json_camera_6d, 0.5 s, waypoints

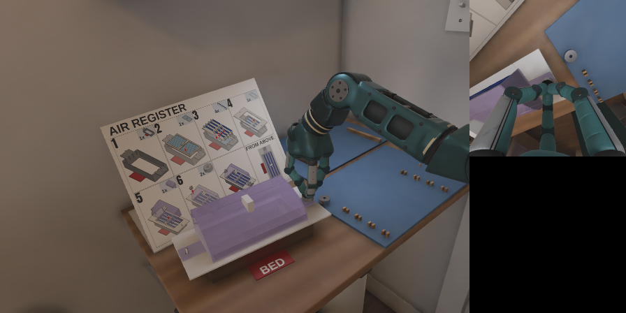R 163 73 727, 8 88 47, 84 19 -50, 0, tips 0 -9 151, 7 4 151, -7 4 151. Base. Camera 525, -12 -86 -49
{"arm": {"position": [0.163, 0.073, 0.727], "rotation": [0.534, -0.436, 0.724, 0.842, 0.194, -0.504], "gripper": 0.000, "thumb": [0.000, -0.009, 0.151], "index": [0.007, 0.004, 0.151], "middle": [-0.007, 0.004, 0.151]}, "base": [0.000, 0.000, 0.000]}

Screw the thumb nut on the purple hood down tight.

{"arm": {"position": [0.162, 0.072, 0.727], "rotation": [-0.470, -0.389, 0.792, 0.880, -0.280, 0.385], "gripper": 0.013, "thumb": [0.000, -0.015, 0.153], "index": [0.012, 0.008, 0.152], "middle": [-0.012, 0.007, 0.152]}, "base": [0.000, 0.000, 0.000]}
